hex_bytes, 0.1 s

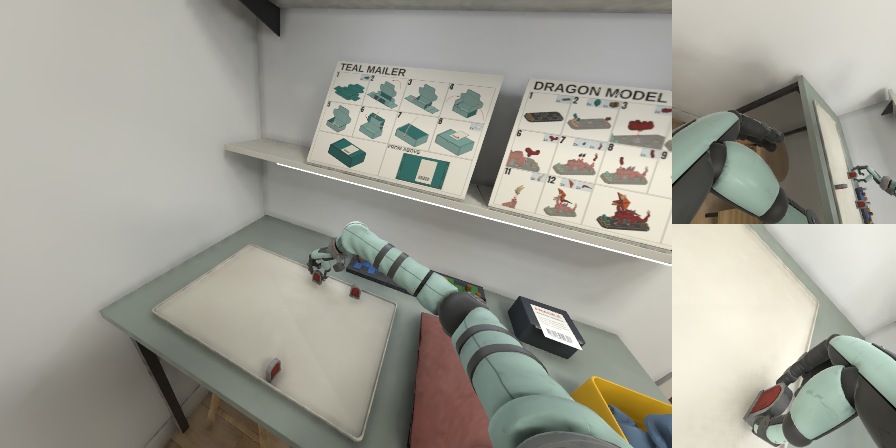R 2 487 534, 0 100 0, -85 0 52, 20, tips 13 16 105, 13 61 106, 6 37 62. L -277 410 -209, 60 -15 78, 65 -47 -59, 81, tips 13 10 103, 18 -89 104, 3 -90 105. Base. Head -33 18. Camera 524, 6 49 87, 99 -12 0

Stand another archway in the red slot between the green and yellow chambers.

800800800800800800D0F800800800800800800800800800800800800800800800000800800800800800800800800800800800800800800
